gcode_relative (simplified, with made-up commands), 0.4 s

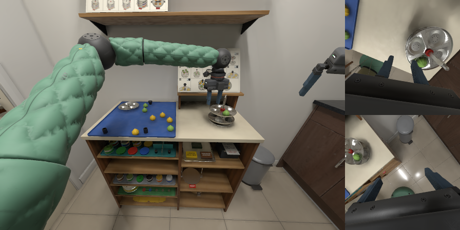R 571 -360 281, 33 -9 -94, -26 -97 0, 110. L 760 -62 151, -1 -1 -100, 44 -90 1, 46. Base. Camera 148 17 397, 85 21 -49, 23 -97 -1

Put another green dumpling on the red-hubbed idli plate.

T1 G91 G1 X0.4 Y-0.1 Z-0.3
T2 G91 G1 X13.5 Y91.0 Z-14.1 A-0.6 B1.9 C2.3 S45.9
M100 (base) 0.0 -0.1 0.0
